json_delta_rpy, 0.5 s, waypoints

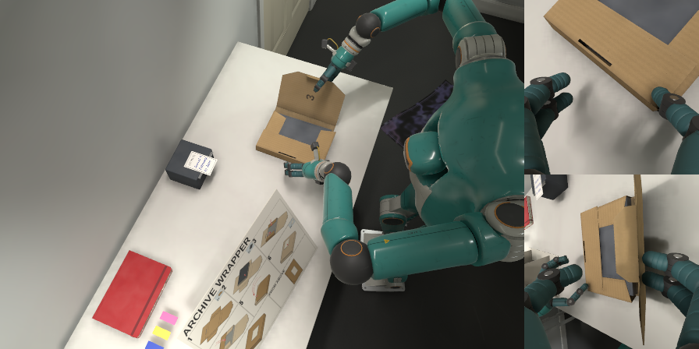R 412 -301 149, 54 44 -72, -26 -73 -63, 59, tips 0 -38 137, 12 38 138, -12 38 138. L 449 -66 53, 36 -51 -78, -92 -35 -19, 85, tips 0 52 145, 12 -50 147, -12 -50 146. Base. Camera 509 551 1239, 5 -44 -90, -100 -8 -2

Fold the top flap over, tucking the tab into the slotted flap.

{"right": {"position": {"x": 59.6, "y": 77.0, "z": 11.4}, "rotation": {"roll": -3.0, "pitch": 1.2, "yaw": -0.2}, "grip": 0.53, "thumb": {"thumb_x": 0.0, "thumb_y": -3.2, "thumb_z": 5.6}, "index": {"index_x": 0.0, "index_y": 3.6, "index_z": 5.4}, "middle": {"middle_x": 0.0, "middle_y": 5.9, "middle_z": 8.9}}, "left": {"position": {"x": 1.0, "y": 1.8, "z": -9.7}, "rotation": {"roll": 0.8, "pitch": -0.5, "yaw": -0.1}, "grip": 0.70, "thumb": {"thumb_x": 0.0, "thumb_y": 3.3, "thumb_z": 0.6}, "index": {"index_x": 0.0, "index_y": 0.6, "index_z": -0.1}, "middle": {"middle_x": 0.0, "middle_y": 0.2, "middle_z": 0.0}}, "base": {"forward": 0.3, "left": 0.1, "turn_left": 0.0}}
